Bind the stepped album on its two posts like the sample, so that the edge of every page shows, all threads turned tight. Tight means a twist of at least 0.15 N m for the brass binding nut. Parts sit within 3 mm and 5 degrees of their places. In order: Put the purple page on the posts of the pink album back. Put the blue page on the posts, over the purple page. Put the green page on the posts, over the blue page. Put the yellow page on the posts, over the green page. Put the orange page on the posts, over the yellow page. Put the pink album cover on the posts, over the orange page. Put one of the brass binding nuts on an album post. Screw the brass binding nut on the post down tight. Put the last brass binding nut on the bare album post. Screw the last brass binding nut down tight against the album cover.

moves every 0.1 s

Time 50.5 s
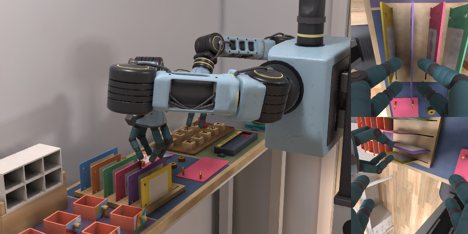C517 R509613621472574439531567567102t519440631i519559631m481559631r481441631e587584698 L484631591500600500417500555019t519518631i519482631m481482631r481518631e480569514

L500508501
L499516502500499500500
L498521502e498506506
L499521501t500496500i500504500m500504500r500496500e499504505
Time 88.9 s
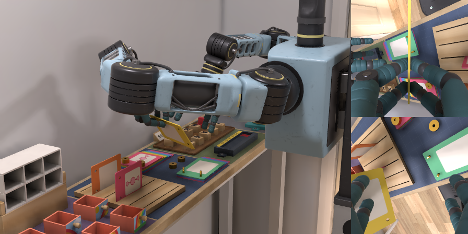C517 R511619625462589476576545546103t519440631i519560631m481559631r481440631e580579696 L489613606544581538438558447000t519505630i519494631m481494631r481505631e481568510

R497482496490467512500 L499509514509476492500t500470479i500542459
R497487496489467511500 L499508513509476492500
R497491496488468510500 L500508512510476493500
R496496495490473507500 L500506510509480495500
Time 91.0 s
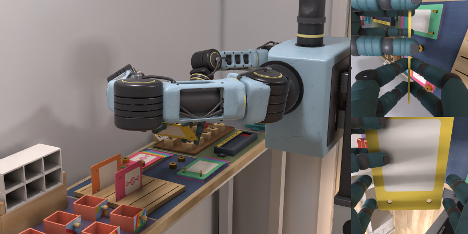C517 R506623613471573439532568566095t519444632i519555631m481555632r481444632e581590695 L488617613531567567471574439000t519505630i519494631m481494631r481505631e484573501

Rt500504500i500496500m500496500r500504500
Rt500499500i500495500m500495500r500505500
Rt500504501i500494501m500495501r500505501
Rt500511501i500485501m500485501r500515501
Rt500517500i500477500m500477500r500524500
Rt500516500i500476500m500476500r500525500
Rm500476500
Ri500476500
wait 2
Lt500484492i500526483m500526485r500475484
Lt500499500i500499500m500499500r500500501
Lt500502500i500498500m500498500r500502500
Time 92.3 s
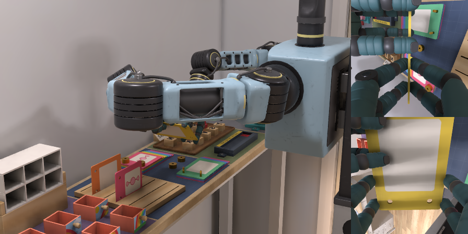C517 R506623613471573439532568566084t519450631i519550631m481550631r481450631e581590695 L488617613531567567471574439000t519506631i519493631m481493631r481506631e484573501

Lt500504500i500496500m500496500r500504500
Lt500510499i500491499m500491499r500511499
Lt500511500i500490499m500490499r500512499
Lt500507501i500493500m500493500r500508500
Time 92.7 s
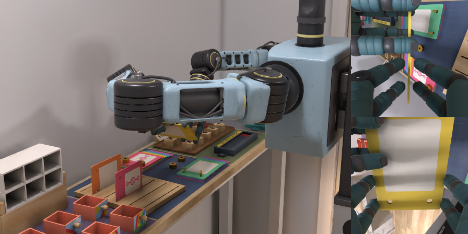C517 R506623613471573439532568566084t519450631i519550631m481550631r481450631e581590695 L488617613531567567471574439014t519515630i519485631m481485631r481515631e484573501

Lm500497500
L500497498
L498493493
R503499502501503499500 L495490490499501501500
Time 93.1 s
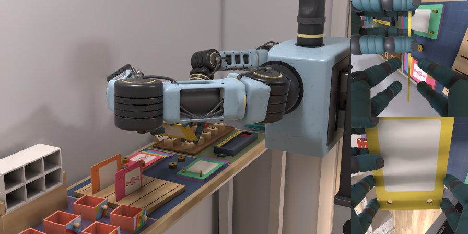C517 R506623613471573439532568566084t519450631i519550631m481550631r481450631e581590695 L487616613531567567471574439020t519518631i519482631m481482631r481518631e484573501

R506499507503508498500 L492489488498505501500
R509500512506515496500 L489491490495512503500
R511501516509523494500 L487494493491521505500
R512503519510528492500 L484497496488528508500
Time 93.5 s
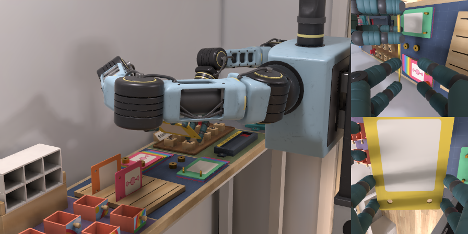C517 R508623617465578448545562564084t519450631i519550631m481550631r481450631e584587697 L483613609537572559462570439020t519518632i519482631m481482631r481518631e483572502

R513504521511532491500 L482500497488532510500
R513506521510532489500 L481502498488533512500
R513507521510533488500 L480504499489534513500
R512510520508533487500 L479506499491533514500
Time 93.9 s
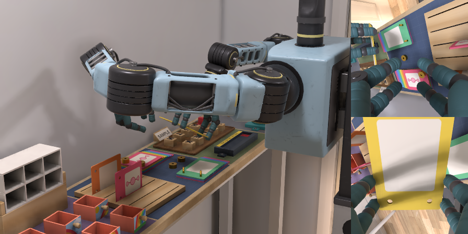C517 R512625625460588472573548548084t519450631i519550631m481550631r481450631e584583697 L477614607545583533432555451020t519518632i519482631m481482631r481518631e479569517

R512512519507533486500e486492496 L478508500492533515500e496491545
R511514517506532486500 L478510500494533516500e499491540
R510516516505532485500 L479511500495533516500
R508518514503532485500 L480513500496533517500
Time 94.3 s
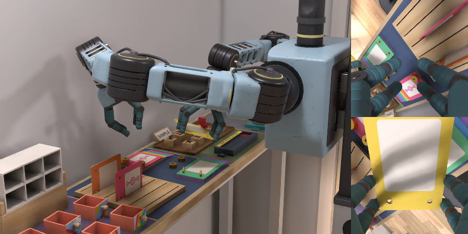C517 R516630632469595493593532518084t519450631i519550631m481550631r481450631e579581696 L469618607538592509410539479020t519518632i519482631m481482631r481518631e478566531

R507519512502533484500 L480514500498533517500
R506521510500533484500 L482515500500533518500
R505522508499532485500 L483516500501533517500
R503524506497531486500 L487517500503533517500
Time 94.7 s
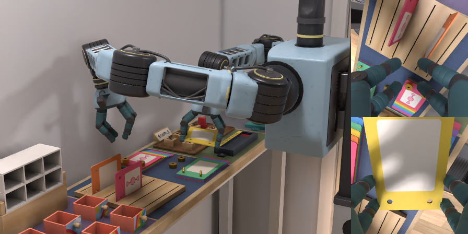C517 R518636636485599502598515484084t519450631i519550631m481550631r481450631e574584693 L462622607522597498403523512020t519518632i519482631m481482631r481518631e479566537

R503526505496530487500 L489517499505533516500
R502528504496524489500 L493517499505529514500
R502529502498514494500 L495516499504522510500
R501523500 L498512500503513506500
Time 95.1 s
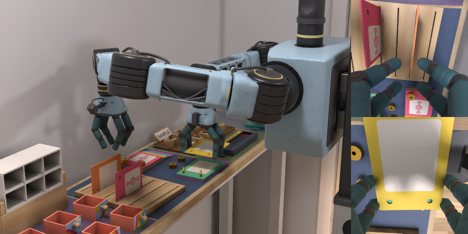C517 R519647637501600500588499452084t519450631i519550631m481550631r481450631e572589692 L458629607502600498413503550020t519518632i519482631m481482631r481518631e478567535

R501514500500501500500 L500507500502506503500
L501502499
L501500499
hold
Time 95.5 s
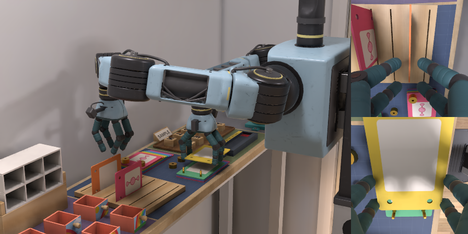C517 R519651637501600499587499451084t519450631i519550631m481550631r481450631e573591691 L457631607500600500416500555020t519518632i519482631m481482631r481518631e478568534

hold
R497499493500501500500 L501507500
R493499486501501501500 L501515500501500501500
R489500479 L501521500
R488501478e479500486 L501521499t500496499i500504500m500504500r500496500
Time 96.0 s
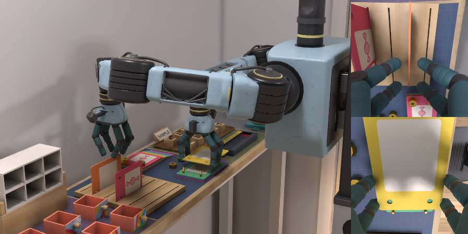C517 R517651634501600500587499450084t519450631i519550631m481550631r481450631e569591689 L457635607499600500416499554020t519518632i519482631m481482631r481518631e478569534

R489502480e482501487 L501518499t500490497i500512496m500513496r500487496
R492503484e486501489 L501513500t500495500i500504500m500504500r500496500
R495504490e491503492 L502507500t500497501i500503501m500503501r500496501
R498504494e495503495 Lt500498501i500501502m500501502r500499502
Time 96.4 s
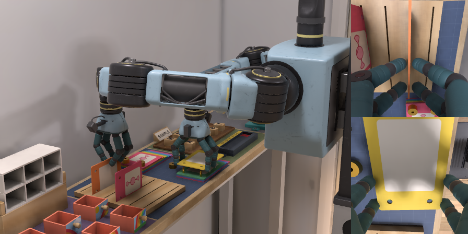C517 R513652628501600500587500450084t519450631i519550631m481550631r481450631e563591685 L457640607499600501416499554007t519511631i519488630m481488630r481512630e478572534

R500505497e498502498 Lt500496500i500503501m500503501r500497501
R501505499 Lt500495500i500505500m500505500r500495500
R501505500 Lt500495500i500505500m500505500r500494500
R501505500 Lt499500500i500505500m500503500
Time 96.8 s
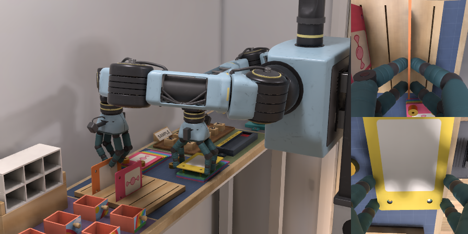C517 R513654627501600500587500450084t519450631i519550631m481550631r481450631e563592684 L457641607499600501416499554000t519507632i519491631m481491632r481508632e478572534

Lt500488493i500518490m500519490r500482490
Lt500477485i500534475m500535475r500467475
Lt500469476i500542460m500543459r500458459
Lt500470478m500542460r500459461
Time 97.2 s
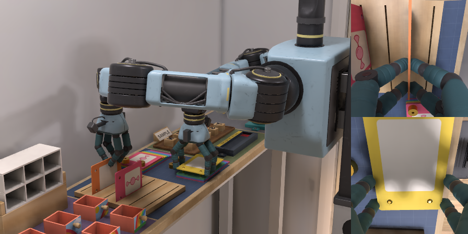C517 R513655627500600500587500450084t519450631i519550631m481550631r481450631e563592684 L457641607499600501416499554000t518505630i519494630m481494631r481505630e478572534

Li500541462
L501498500t500471479m500542461
R501501500 L501490500
R501503501499501500500 L501480500
R501505501 L501468500
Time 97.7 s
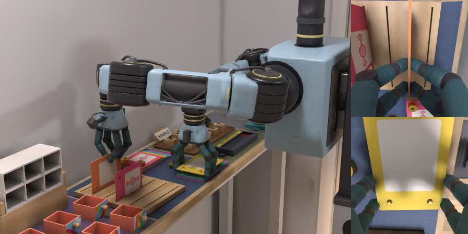C517 R513655628501600500586499450084t519450631i519550631m481550631r481450631e563593684 L457637607499600501416499554000t518505630i519494630m481494631r481505630e478571534

R501507500 L501459500
R501507499 L502453500
R501506499t500512501i500482501m500482501r500518501 L504452500
R501504500t500504501i500494501m500494501r500506501 L506455500499498499500e504480505
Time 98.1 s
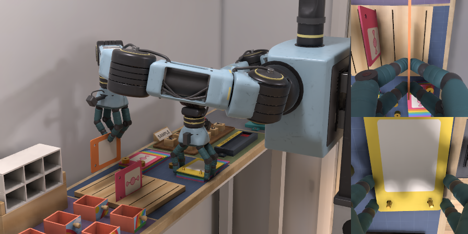C517 R513657628500600499586499449084t519450631i519551631m481551631r481450631e563594684 L458621607499600501416498554000t518505630i519494630m481494631r481505630e479565533

Rt500499500i500501500m500501500r500499500 L508461501498494497500
Rt500497500i500503500m500503500r500497500 L508471502496487494500
Rt500495500i500505500m500505500r500495500 L507480502496481492500
R501499500 L507487502495478490500
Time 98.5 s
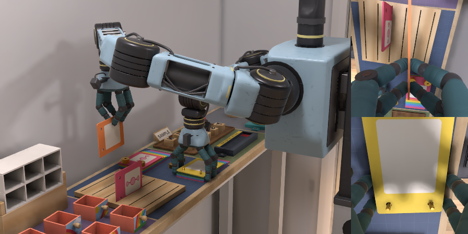C517 R513658628501600499586499449093t519446631i519555631m481555631r481446631e564594684 L460611608506600497409507540000t518505630i519494630m481494631r481505630e480560535

R501495499t500494500i500505500m500506500r500494500 L508490502496477489500
R501484499i500504500m500504500 L509492501497476488500
R501473499501498500500 L510494501498476488500
R501465499502490503500 L511496501498476488500
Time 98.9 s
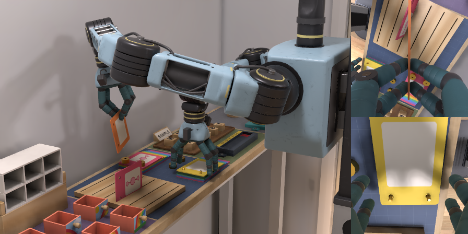C517 R513654628500600500586499450102t519441631i519559631m481559631r481441631e563592685 L463609608519598497403519516000t518505630i519494630m481494631r481505630e480560538

R501461499504481507500 L512497501499476488500
R501461499504474511500 L513499501500476488500
R502462499504470513500 L514500501501476489500
R501463498503468514500 L515502501502476489500
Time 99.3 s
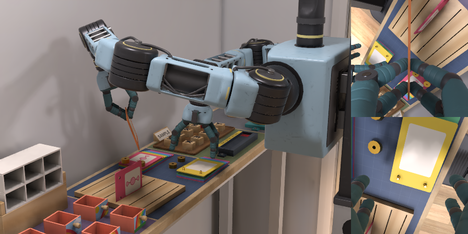C517 R513639627487599502597513479103t519441631i519559631m481559631r481441631e565586687 L468609609534594505407534485000t518505630i519494630m481494631r481505630e480562536

R501464498502467515500 L516503502503476489500
R500465498500466515500 L517505502504476488500
R500466498499467515500 L518506502504476488500t501472480i500541461m500542460
R499468497497467515500 L519507501505476489500
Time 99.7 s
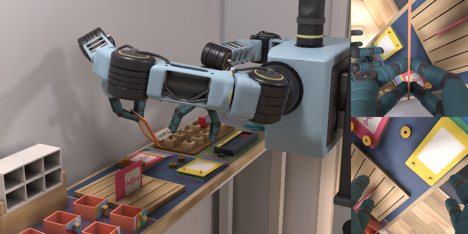C517 R512627626469595494593531518103t519441631i519559631m481559631r481441631e571581692 L474610610543588521421547461000t519505630i519494630m481494631r481505630e479565529

R499470497496467514500 L520508501506476489500
R499473496494467514500 L520508501507476490500e503507467
R498475496493467513500 L520508501508476490500
R498479496491466512500 L520509501509476491500
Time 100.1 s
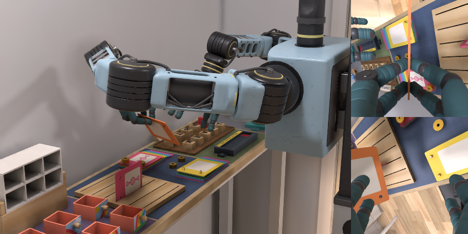C517 R511617625461588473573547549103t519441631i519559631m481559631r481441631e580580696 L480613611544580540441560445000t519505630i519494630m481494631r481505630e479568517

R497482496490466512500 L520509501509476492500
R496487496489467511500 L519509501509476493500
R496492496488468510500 L519508501510477493500
R496497496490473507500 L516506501509481494500
